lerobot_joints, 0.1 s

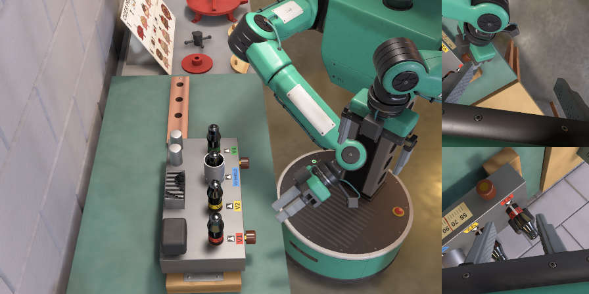R joints 107 -7 -113 84 -121 91 -25, 670 89 187, 76 -34 -56, 64 59 50, 54. L joints 128 37 -101 84 -61 105 -132, 590 221 422, 0 0 -100, 0 100 0, 110. Torso joints 549. Base. Camera 1235 416 1094, -51 -46 -73, -67 74 -1
{"right_j1.pos": 107.1, "right_j2.pos": -6.9, "right_j3.pos": -112.9, "right_j4.pos": 83.9, "right_j5.pos": -121.4, "right_j6.pos": 91.3, "right_j7.pos": -25.2, "right_grip.pos": 49, "left_j1.pos": 127.5, "left_j2.pos": 36.7, "left_j3.pos": -100.7, "left_j4.pos": 84.2, "left_j5.pos": -61.4, "left_j6.pos": 105.0, "left_j7.pos": -131.5, "left_grip.pos": 100, "t1.pos": 548.5, "forward.pos": 0.0, "left.pos": 0.0, "turn_left.pos": 0.0}

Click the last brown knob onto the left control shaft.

{"right_j1.pos": 107.3, "right_j2.pos": -6.8, "right_j3.pos": -112.8, "right_j4.pos": 83.9, "right_j5.pos": -121.3, "right_j6.pos": 91.3, "right_j7.pos": -25.4, "right_grip.pos": 49, "left_j1.pos": 127.5, "left_j2.pos": 36.7, "left_j3.pos": -100.7, "left_j4.pos": 84.2, "left_j5.pos": -61.4, "left_j6.pos": 105.0, "left_j7.pos": -131.5, "left_grip.pos": 100, "t1.pos": 548.5, "forward.pos": 0.1, "left.pos": -0.2, "turn_left.pos": 0.0}
